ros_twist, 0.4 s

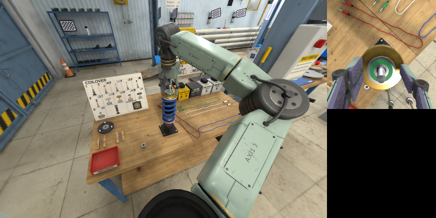R 718 140 324, 18 -3 -98, -16 -99 0, 62. Base. Head 17 41. Camera 237 25 623, 72 22 -66, 30 -96 0

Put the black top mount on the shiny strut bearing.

twist: {linear: {x: -0.014, y: 0.018, z: 0.051}, angular: {x: -0.01, y: 0.01, z: 0.00}}
gripper: {position: 0.062}
cmd_vel: {linear: {x: 0.000, y: 0.000}, angular: {z: 0.000}}
head: {pan: 0.00, tilt: 0.00}
